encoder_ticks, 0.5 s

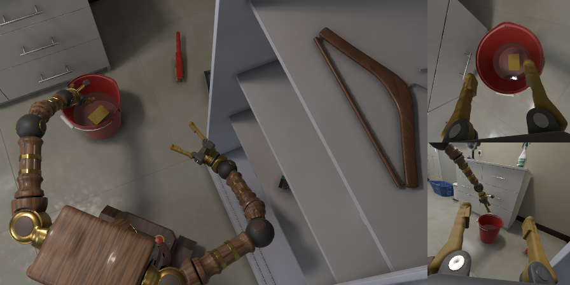R joints 93 42 62 91 45 -39 -137, 541 -57 654, 26 97 3, 96 -26 -7, 100. L joints 103 28 8 63 -30 -8 -13, 630 460 426, 51 12 -85, -14 -97 -21, 90. Torso joints 21. Camera -15 -337 2291, 33 9 -94, 37 -93 4
3102,2531,2751,3088,2562,1608,494,100,3216,2371,2133,2766,1705,1957,1904,90,21

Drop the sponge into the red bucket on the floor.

3102,2531,2751,3089,2562,1609,494,100,3235,2370,2123,2783,1705,1955,1907,90,21
